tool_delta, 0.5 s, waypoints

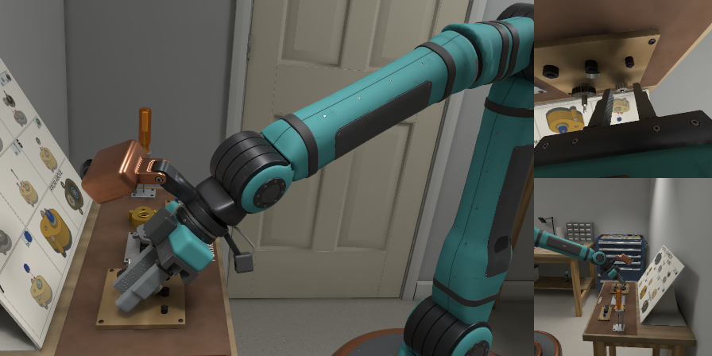R -140 400 570, -65 73 -23, 33 0 -94, 32. Camera 433, 4 36 93, 99 -11 0

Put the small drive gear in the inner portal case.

R500500500501500501468
